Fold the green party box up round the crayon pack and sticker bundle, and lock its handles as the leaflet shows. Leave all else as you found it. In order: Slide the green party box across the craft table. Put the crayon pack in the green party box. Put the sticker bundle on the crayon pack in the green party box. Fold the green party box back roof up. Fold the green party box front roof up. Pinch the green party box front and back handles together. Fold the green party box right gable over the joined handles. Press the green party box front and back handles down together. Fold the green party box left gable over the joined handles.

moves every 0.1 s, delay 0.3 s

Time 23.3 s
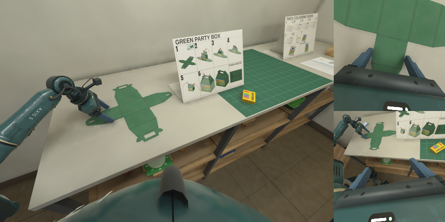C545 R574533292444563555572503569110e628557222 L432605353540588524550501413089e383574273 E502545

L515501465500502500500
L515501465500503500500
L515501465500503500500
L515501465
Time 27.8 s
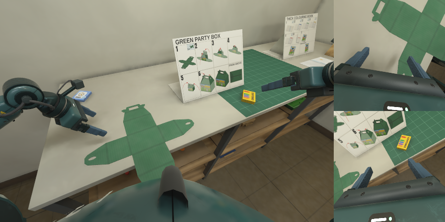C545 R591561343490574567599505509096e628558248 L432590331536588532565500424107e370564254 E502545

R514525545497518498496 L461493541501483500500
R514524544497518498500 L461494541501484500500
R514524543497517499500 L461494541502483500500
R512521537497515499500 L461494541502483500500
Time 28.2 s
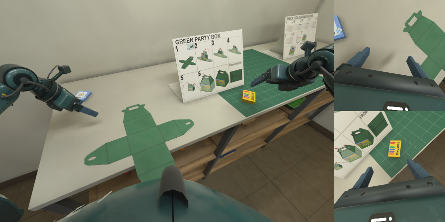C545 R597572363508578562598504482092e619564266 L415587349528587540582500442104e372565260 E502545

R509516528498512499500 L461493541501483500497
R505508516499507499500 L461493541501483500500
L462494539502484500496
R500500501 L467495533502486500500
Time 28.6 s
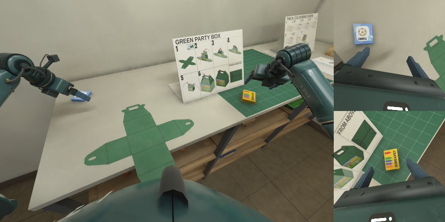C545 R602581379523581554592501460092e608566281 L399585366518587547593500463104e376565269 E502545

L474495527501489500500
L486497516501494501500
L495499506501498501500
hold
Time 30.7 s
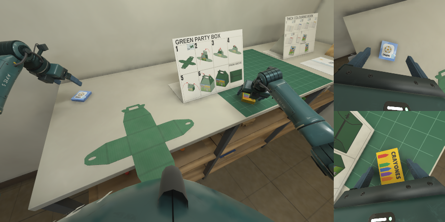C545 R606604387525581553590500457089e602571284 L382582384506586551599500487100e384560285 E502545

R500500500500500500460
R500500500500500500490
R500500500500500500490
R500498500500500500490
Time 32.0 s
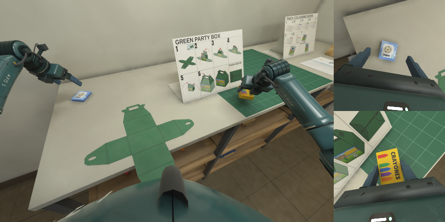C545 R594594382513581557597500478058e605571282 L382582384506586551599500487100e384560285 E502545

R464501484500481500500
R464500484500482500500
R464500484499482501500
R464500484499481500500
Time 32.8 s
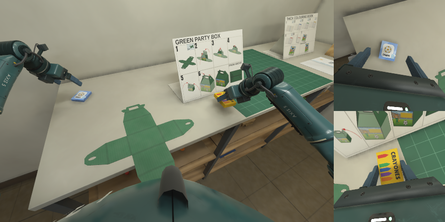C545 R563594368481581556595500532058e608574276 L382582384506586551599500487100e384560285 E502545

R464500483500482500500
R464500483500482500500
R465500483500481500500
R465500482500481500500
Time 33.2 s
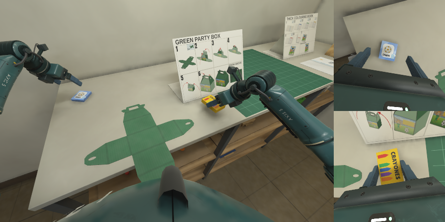C545 R548594361466581548582500557058e607575276 L382582384506586551599500487100e384560285 E502545

R465500482500481500500
R465500482500482500500
R464500482499481500500
R465500482499481500500
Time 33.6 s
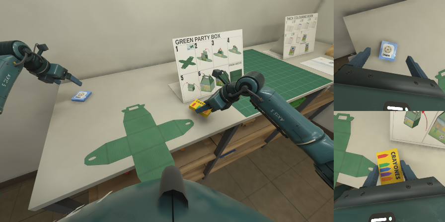C545 R533594353455581538564500577058e604576279 L382582384506586551599500487100e384560285 E502545

R466500482500482500500
R466501481500482500500
R466500482500481501500e480505512
R466500482500481501500
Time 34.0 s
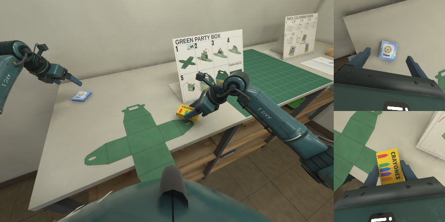C545 R518594345446581523540500592058e598577284 L382582384506586551599500487100e384560285 E502545

R466500481500481500500
R467500481500482500500
R467500481500482500500
R467500482500482500500
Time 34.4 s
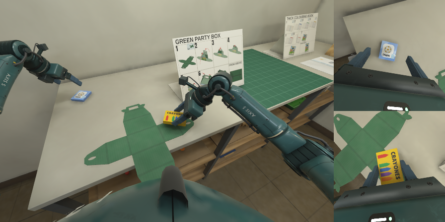C545 R503594337442581508513500599058e590578289 L382581384506586551599500487100e384560285 E502545

R467500482500481500500
R467500481500481500500
R468500482500482500500
R473500485500485500500
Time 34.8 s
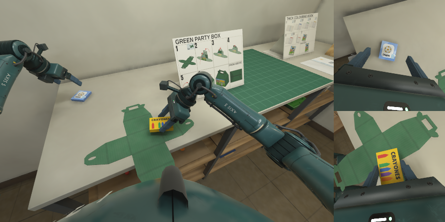C545 R489594330442581492486500599058e580578294 L382581384506586551599500487100e384560285 E502545

R479500489500488500500
R489500493
R496500497500498500500
hold
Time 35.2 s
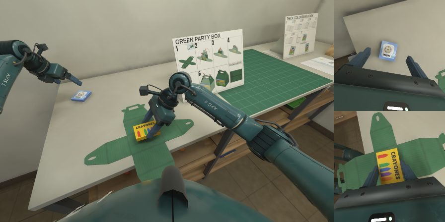C545 R476595323446581478462500593058e568576299 L382581384506586551599500487100e384560285 E502545

hold
R501511500 L500510503
R502522499 L501521507
R502524499 L502531509
R501517500 L502534510
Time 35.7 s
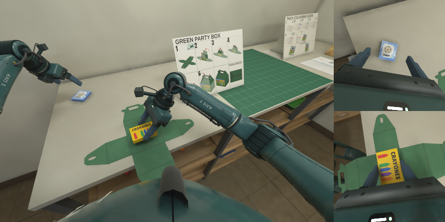C545 R474595321447581476459500591058e565575300 L382581384506586551599500487100e384560285 E502545

R501510499 L501531508
Re499504497 L501526506
L500522504
R500502500500500500520 L500518503
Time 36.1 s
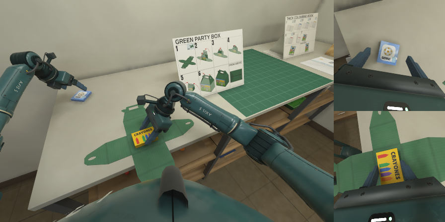C545 R475603321447581476459500591058e566579297 L382593388506586551599500487100e387563286 E502545

L500510502
hold
L500500500
hold
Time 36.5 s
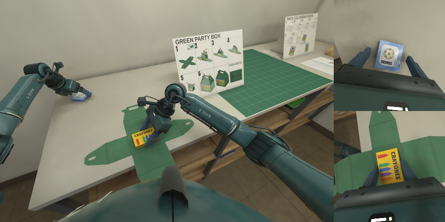C545 R475604321447581476459500591063e566580297 L383603390506586551599500487100e389566287 E502545

hold
R500486500 L500500500500500500460
R502473499500501500504 L500500500500500500460
R510469496500505500500 L500499500500500500460
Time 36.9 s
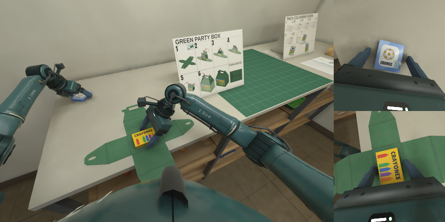C545 R475604321447581476459500591078e566580297 L383604390506586551599500487100e389566287 E502545

R520473493500511499505 L500499500500500500460
R526480490499515499500 L500499500500500500460
R528487489499516499505 L500500499500500500460
R529492489499517499500 L500500500500500500490
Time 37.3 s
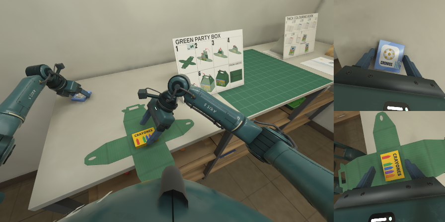C545 R478594320445581479464500593086e568577298 L383604390506586551599500487074e389566287 E502545

R530493488499517499505e530506482 L500500500500500500490
R531492488499517500500 L500500500500500500490
R531492489499516499505 L500498500
R530493489499516499500 L500486500
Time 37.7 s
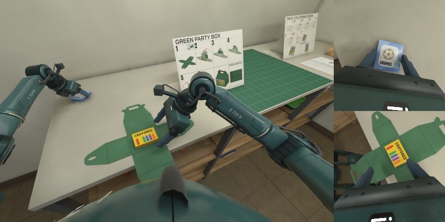C545 R490588315443582492488501599097e581577294 L383604390506586551599500487069e389566287 E502545

R530493488499517499505 L501473499e498494502
R531492488499517499500 L509466496
R531492489499516499503 L519467493500501500500
R526494491500514499500 L532477488500502500500
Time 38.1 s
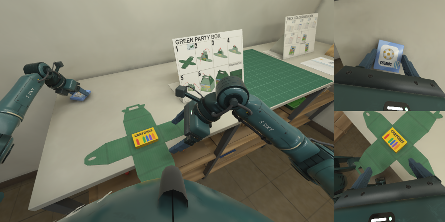C545 R503585310443582505512502599107e593578286 L383600390506586551599500487069e389565287 E502545

R519496493500511499500 L542489484500503500500
R510497496 L547496482499504500500
L548497482499504500500
L549498482499504500500e504511497
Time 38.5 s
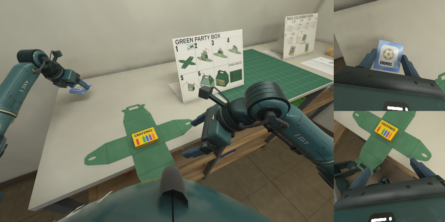C545 R515582306447583518535502594110e604576278 L393588386507585551599500486069e387564286 E502545

L549498481500504499500e506512499
L548498481500504499500
L548498481500504500500
L549498482499504500500
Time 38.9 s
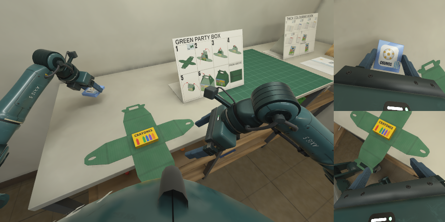C545 R517581305448583519537502593110e607575276 L413587378509586551598501480069e387568283 E502545

L548497482499503500500
L548496482500503499500
L547497482500504500500
L549497481500504500500
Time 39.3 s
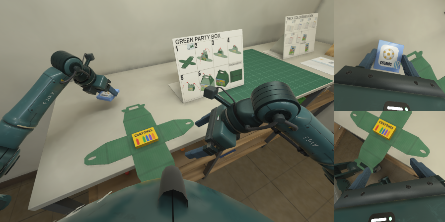C545 R517581305448583519537502593110e607575276 L434586370512586550597501475069e390572284 E502545

L548497482500504500500e524508513
L548497482500504499500
L547497482500503499500e522501514
L539498485500503500500e513494513
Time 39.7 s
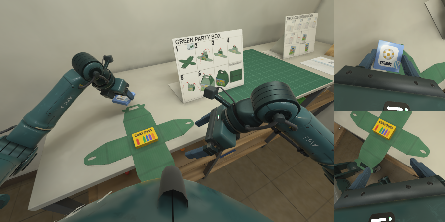C545 R517581305448583519537502593110e607575276 L454584362515586549595501470069e397574289 E502545

L530498488
L517499493
hold
hold
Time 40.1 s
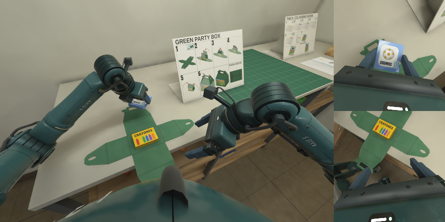C545 R517581305448583519537502593110e606575276 L472583355517585549594501466069e406575294 E502545

hold
L500500500
B500500501
B500500508
B501499522
B501498537
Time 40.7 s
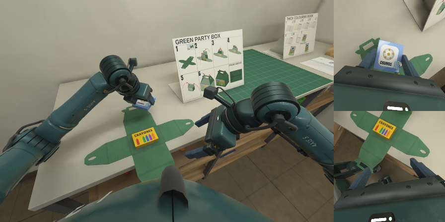C545 R517581305448583519537502593110e607575276 L475583354518586549594500466069e408575296 E502545

B501498551
B501498562
B502497570
B502497572
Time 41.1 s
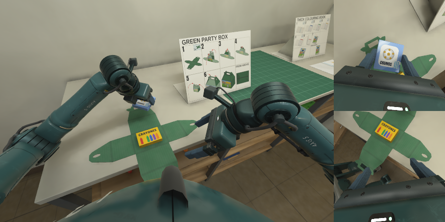C545 R517581305448583519537502593110e607575276 L475583354518586549594500466069e408575296 E502545

B502497571
B502498567
B501498558
B501498547
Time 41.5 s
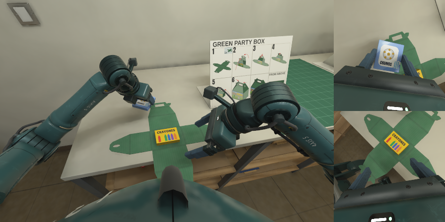C545 R517582305448583519537503593110e606575276 L475583354518586549594500466069e408575296 E502545

B501498532
B500499516
hold
hold
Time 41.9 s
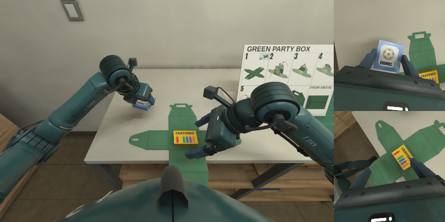C545 R517581305448583519537502593110e607575276 L475583354518586549594500465069e408575296 E502545

hold
hold
hold
R501500502500500500491
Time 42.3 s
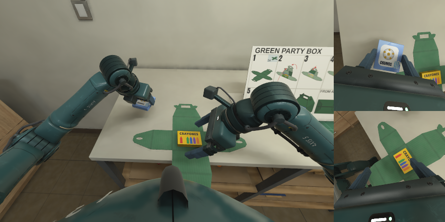C545 R517581305448583519537502593110e607575276 L475583354518586549594500466069e408575296 E502545

R504501511500498498500
R507502522499496496484
R510503532499495494500
R512504537499494493484 L502500499
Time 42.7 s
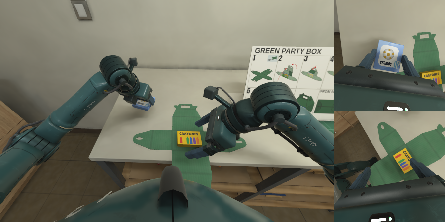C545 R517581306448583519537502593105e607575276 L475583354518586549594500466069e408575296 E502545

R513504539499494492500 L511501492500498500500e502494505
R512504539499494492483 L522503485500495500500e505488510
R513504540499494492500 L532504478500493500500e511484515
R513504540499494492483 L538505474500493500500e518481519
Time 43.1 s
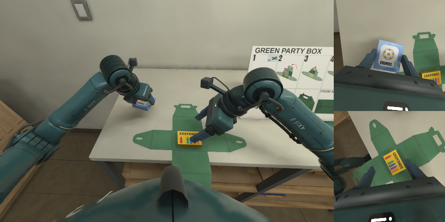C545 R521583318453587514530501595081e605572281 L475583353518586549594500466069e408575296 E502545

R513504540499494492500 L540505472500492500500e524479521
R513504540500494492484 L540505472499492500500e529475522
R513503539500494493500 L540505472499492499500e534475520
R513503540500494493484 L540505471500492499500e539474518
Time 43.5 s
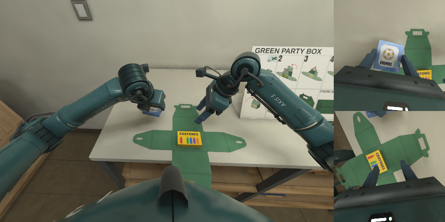C545 R526585335463592508521500598055e599567289 L488585345513585550597500474069e413569302 E502545

R513503540499494492500 L540504472500492500500e544474515
R513503538499494492488 L539504473499492500500e546471512
R511503533500495493500 L533504477499493499500e539472508
R509503526500496495500 L525503482500495499500e531476504
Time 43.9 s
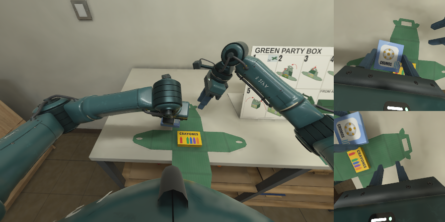C545 R532587352472596504512500599030e592561297 L505587333507585552599500486069e427558311 E502545

R504501515 L514501490e519486501
R501500505501499499500 Le506496500
L500500499
hold
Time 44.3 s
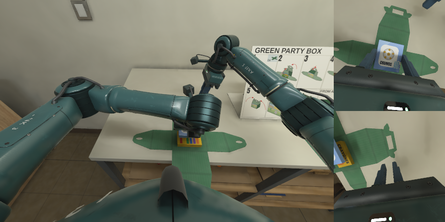C545 R537588366482598500504501600018e583554304 L518589323502586552600500496069e444547314 E502545

L500502500
L500512499
L499522498
L499523498
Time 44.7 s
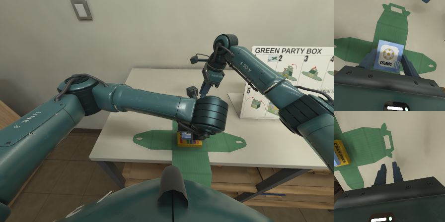C545 R537588367483598500503500600018e582554305 L520589322502586552600500496069e446546314 E502545

L499518499500499500519
L500510499
hold
L500500500
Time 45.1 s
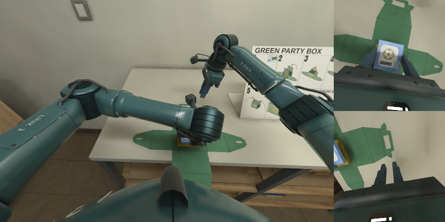C545 R537588367483598500503500600018e582554304 L519596321502586552600500496069e445550314 E502545

hold
hold
R491505503 L497487503
R481510506 L491475509500501500500
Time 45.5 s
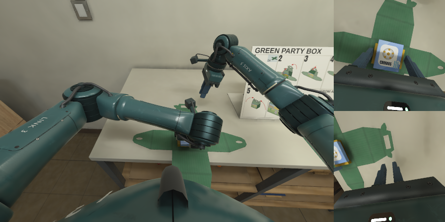C545 R537588367483598500503500600018e582554304 L519599321502586552600500497088e446551314 E502545

R471513508 L480475521500501498500
R469515508 L470483532500501497500
R472514508 L465488538500501497500
R479511506 L464489539500501497500
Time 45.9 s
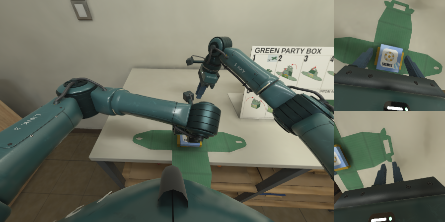C545 R532591369482598500503500600018e579554306 L517592324503586552600499496088e443548314 E502545

R488505503 L464489538500501497500
L463489538501501497500
L464489539501501495500
L464490538501502493500e462495485
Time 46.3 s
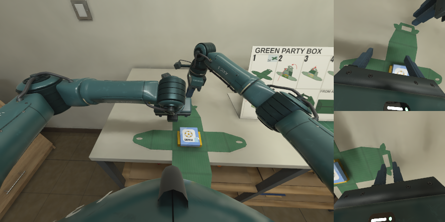C545 R521596372483598500503500600018e569554308 L502587340507585551600495495088e425545313 E502545

L466490535501504490500
L469490532501505486497
L476492525501506484500
L483494517501506483500
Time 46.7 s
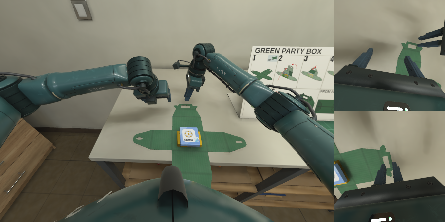C545 R521596372483598500503500600018e568554308 L487582356516584552599487492088e408543308 E502545

L489495511501506482500
L493495506501506482500
L496496502502506482500
L499496499502506482497
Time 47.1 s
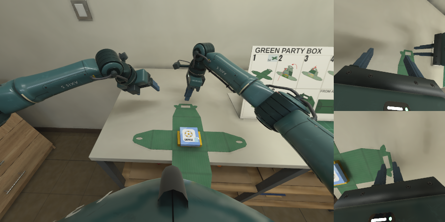C545 R521596372482598500503500600018e568554308 L478579366540577550592464483085e393545299 E502545

L501497497501506483500
L502497496501506483500
L503498494501506482500
L503498493501506482497
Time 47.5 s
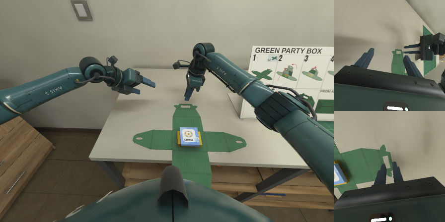C545 R521596372482598500503500600018e569554308 L476577366563562547577442474082e386550291 E502545

L503497493501506483500
L503496494501506483500
L503496494502506482500
L503497493502506482497
